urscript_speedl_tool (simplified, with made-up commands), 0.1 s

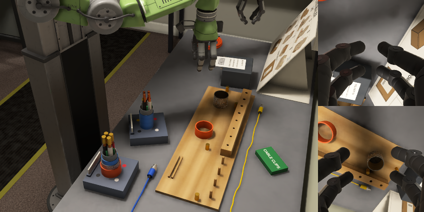R 141 622 1053, 1 100 0, -13 0 99, 52, tips 19 -34 147, 18 34 147, -18 34 147, -18 -34 147. L 363 643 1421, 0 100 0, 100 0 2, 15, tips 18 16 147, 18 -15 147, -18 -15 147, -18 15 147. Base. Camera 1626, 0 61 79, 100 0 0

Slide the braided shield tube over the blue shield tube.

right: speedl(in_tool([-0.042, 0.011, 0.017, 0.01, 0.04, 0.00]), a=5)
right: rq_move(149)
right: set_thumb([0.000, 0.000, 0.000])
right: set_index([0.000, 0.000, 0.000])
right: set_middle([0.000, 0.000, 0.000])
right: set_ring([0.000, 0.000, 0.000])
left: speedl(in_tool([0.012, 0.039, 0.028, 0.04, -0.01, 0.00]), a=5)
left: rq_move(224)
left: set_thumb([0.000, 0.000, 0.000])
left: set_index([0.000, 0.000, 0.000])
left: set_middle([0.000, 0.000, 0.000])
left: set_ring([0.000, 0.000, 0.000])
set_base([0.141, 0.168, -0.01])
